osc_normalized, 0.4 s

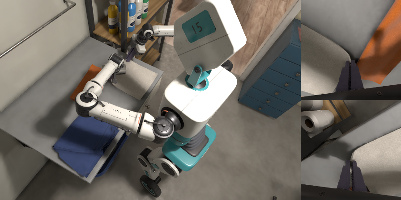R 587 -115 210, 28 30 -91, -89 44 -12, 6. L 540 72 210, 34 -13 -93, 55 83 8, 3. Base. Camera -84 582 1201, 29 -47 -83, -74 -67 12

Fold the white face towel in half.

[0.046, 0.011, -0.001, -0.010, -0.018, -0.008, 0.89, 0.043, 0.010, 0.006, 0.012, -0.006, -0.012, 1.00, 0.000, 0.000, 0.000]
